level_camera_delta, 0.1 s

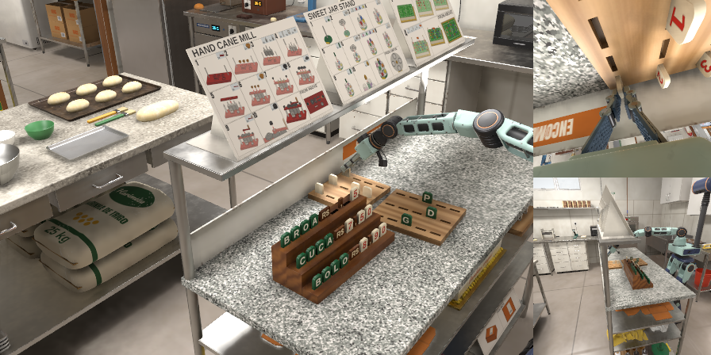R 270 987 1890, -49 76 44, -67 0 -74, 8. Base. Camera 1046, -2 48 88, 100 4 0

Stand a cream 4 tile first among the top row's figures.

R500495500500500500492 B500500500
